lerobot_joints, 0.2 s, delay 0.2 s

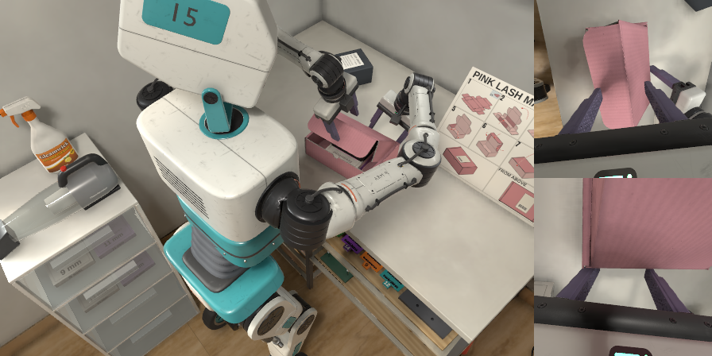R joints 77 13 -84 49 94 -75 30, 599 -53 50, -2 30 -95, -5 95 30, 85. L joints 99 11 -91 104 79 -91 6, 448 -14 194, 34 2 -94, 94 6 34, 81. Torso joints 368. Base. Camera -260 -551 1081, 37 50 -78, 72 -69 -9
{"right_j1.pos": 77.5, "right_j2.pos": 12.7, "right_j3.pos": -83.7, "right_j4.pos": 48.7, "right_j5.pos": 93.8, "right_j6.pos": -75.2, "right_j7.pos": 29.9, "right_grip.pos": 66, "left_j1.pos": 99.2, "left_j2.pos": 11.2, "left_j3.pos": -91.1, "left_j4.pos": 104.0, "left_j5.pos": 79.0, "left_j6.pos": -90.5, "left_j7.pos": 6.3, "left_grip.pos": 63, "t1.pos": 368.4, "forward.pos": 0.0, "left.pos": 0.0, "turn_left.pos": 0.0}

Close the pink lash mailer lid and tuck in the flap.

{"right_j1.pos": 77.3, "right_j2.pos": 13.2, "right_j3.pos": -83.7, "right_j4.pos": 49.7, "right_j5.pos": 93.8, "right_j6.pos": -75.2, "right_j7.pos": 30.4, "right_grip.pos": 66, "left_j1.pos": 94.7, "left_j2.pos": 10.9, "left_j3.pos": -92.2, "left_j4.pos": 94.9, "left_j5.pos": 80.2, "left_j6.pos": -87.6, "left_j7.pos": -2.0, "left_grip.pos": 63, "t1.pos": 368.3, "forward.pos": 0.2, "left.pos": -0.1, "turn_left.pos": 0.0}
